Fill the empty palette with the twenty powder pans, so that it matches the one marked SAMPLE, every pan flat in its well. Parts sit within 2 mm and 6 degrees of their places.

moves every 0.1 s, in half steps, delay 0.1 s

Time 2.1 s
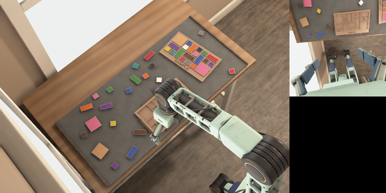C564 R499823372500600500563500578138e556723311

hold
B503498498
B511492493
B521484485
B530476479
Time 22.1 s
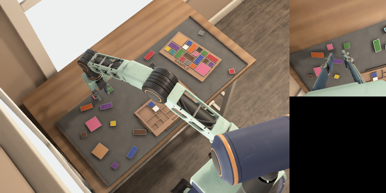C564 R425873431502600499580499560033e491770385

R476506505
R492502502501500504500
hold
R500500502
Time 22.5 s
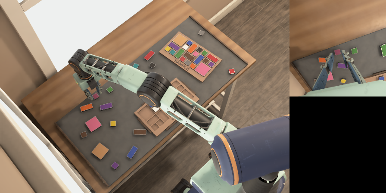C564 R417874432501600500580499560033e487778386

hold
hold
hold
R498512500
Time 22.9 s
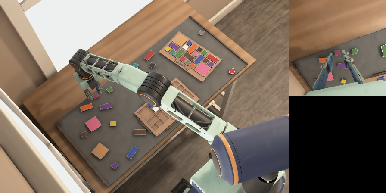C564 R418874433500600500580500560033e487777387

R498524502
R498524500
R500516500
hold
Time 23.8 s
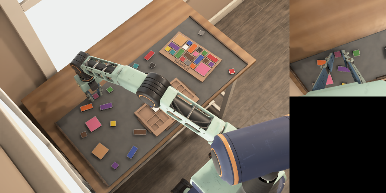C564 R417879433500600500580500560032e487780387

hold
hold
R500500500500500500494
hold
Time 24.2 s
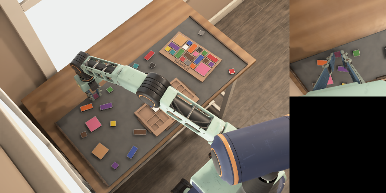C564 R417879433500600500580500560024e487780387

hold
R500490500
R504478499
R522466498
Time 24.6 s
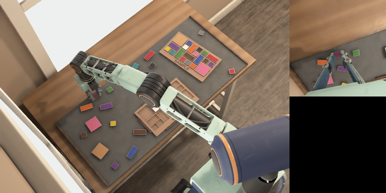C564 R417878433500600500580500560023e487779387

R542462498
R568470495500498500500
R588484491
R598494489500496498500
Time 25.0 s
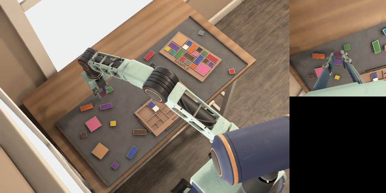C564 R429871432500600500580500560023e493767385

R600498490
R600500490500496498500
R600500490
R598502491498498498500
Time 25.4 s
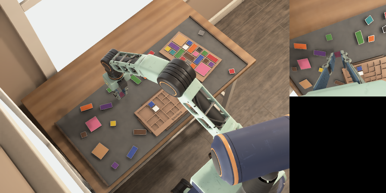C564 R450870429499600501578500562023e505751383

R600502490498496498500
R602500490500496498500
R602500490
R598504491500498498500
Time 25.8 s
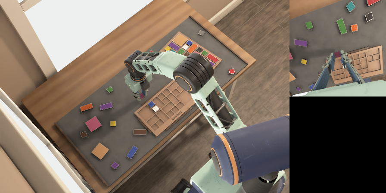C564 R473871427499600500577500564023e517741381

R596508491500496498500
R586512493
R570516494500498498500
R544516495
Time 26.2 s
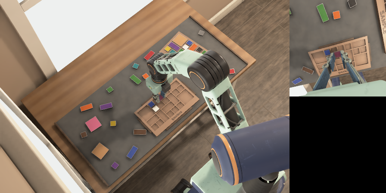C564 R493873425500600500576500565023e527735379

R520512498
R506506499
R502502500
hold
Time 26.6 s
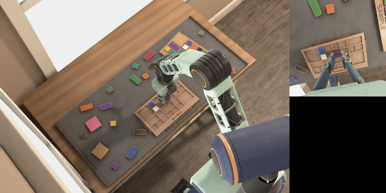C564 R497875424500600500575500566023e528735380

hold
R500506500
R500514502
R500514502
R500508500
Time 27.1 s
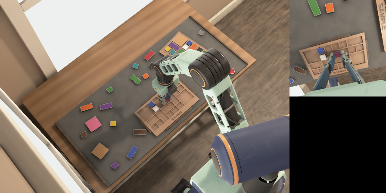C564 R497877425500600500575500566023e528736381

R500504500
hold
hold
hold
R500500500500498500510
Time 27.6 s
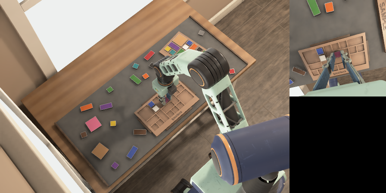C564 R497877425500600500575500566023e527736382

R500500500500498500509
hold
hold
hold
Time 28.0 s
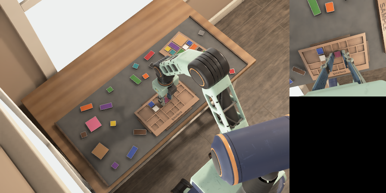C564 R497877425500600500575500566033e527736382

hold
R500494500
R496486503
R487478517500496500500
R476476531500492500500
R460482553500486500500
